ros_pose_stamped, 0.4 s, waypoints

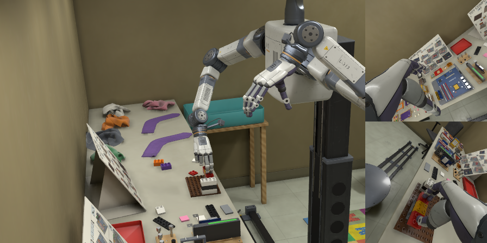R 358 -183 73, -1 1 -100, 5 100 1, 47, tips 15 16 125, 24 78 126, 6 78 125, -10 40 66, -22 39 60. L 308 451 537, 0 0 -100, -100 0 0, 96, tips 15 12 123, 21 -106 124, 4 -106 125, -13 -107 122, -28 -104 102. Base. Camera 715 1605 948, -14 -93 -34, -98 17 -7
right_pose: {position: {x: 0.3582, y: -0.1831, z: 0.0727}, orientation: {x: -0.025, y: -1.000, z: -0.007, w: 0.003}}
right_gripper: {position: 0.0473}
right_thumb: {thumb_x: 0.0154, thumb_y: 0.0156, thumb_z: 0.1248}
right_index: {index_x: 0.0237, index_y: 0.0776, index_z: 0.1259}
right_middle: {middle_x: 0.0061, middle_y: 0.0781, middle_z: 0.1253}
right_ring: {ring_x: -0.0100, ring_y: 0.0403, ring_z: 0.0661}
right_little: {little_x: -0.0216, little_y: 0.0390, little_z: 0.0596}
left_pose: {position: {x: 0.3076, y: 0.4512, z: 0.5372}, orientation: {x: -0.707, y: 0.707, z: -0.001, w: 0.001}}
left_gripper: {position: 0.0960}
left_thumb: {thumb_x: 0.0150, thumb_y: 0.0120, thumb_z: 0.1231}
left_index: {index_x: 0.0211, index_y: -0.1057, index_z: 0.1242}
left_middle: {middle_x: 0.0040, middle_y: -0.1062, middle_z: 0.1253}
left_ring: {ring_x: -0.0126, ring_y: -0.1069, ring_z: 0.1215}
left_little: {little_x: -0.0281, little_y: -0.1044, little_z: 0.1022}
base: {forward: 0.0000, left: 0.0000, turn_left: 0.000}

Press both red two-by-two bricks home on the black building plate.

right_pose: {position: {x: 0.3560, y: -0.1825, z: 0.0653}, orientation: {x: -0.022, y: -1.000, z: -0.006, w: 0.007}}
right_gripper: {position: 0.0484}
right_thumb: {thumb_x: 0.0124, thumb_y: 0.0194, thumb_z: 0.1240}
right_index: {index_x: 0.0247, index_y: 0.0825, index_z: 0.1257}
right_middle: {middle_x: 0.0061, middle_y: 0.0821, middle_z: 0.1263}
right_ring: {ring_x: -0.0100, ring_y: 0.0404, ring_z: 0.0663}
right_little: {little_x: -0.0211, little_y: 0.0391, little_z: 0.0594}
left_pose: {position: {x: 0.3106, y: 0.4506, z: 0.5369}, orientation: {x: -0.707, y: 0.707, z: 0.000, w: 0.000}}
base: {forward: 0.0000, left: -0.0002, turn_left: 0.000}
